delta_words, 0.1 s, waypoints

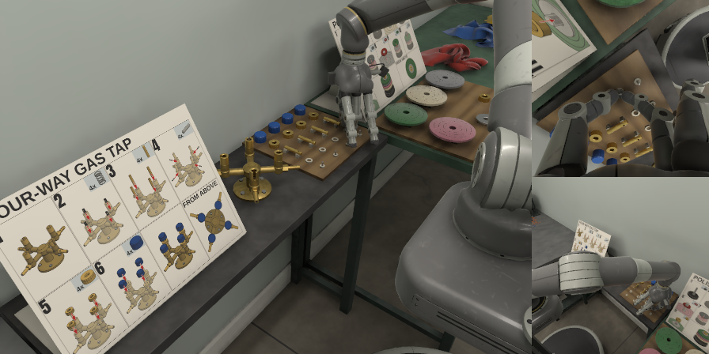R 223 691 1143, 1 100 -6, 23 -7 -97, 5, tips 0 -16 175, 30 109 170, 0 12 177, -30 110 169. Base. Camera 727, 0 61 79, 100 0 0

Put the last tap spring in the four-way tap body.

R up 9 tipaway 1 close 5t500505498i500501499m500493497r500492505 B500500500
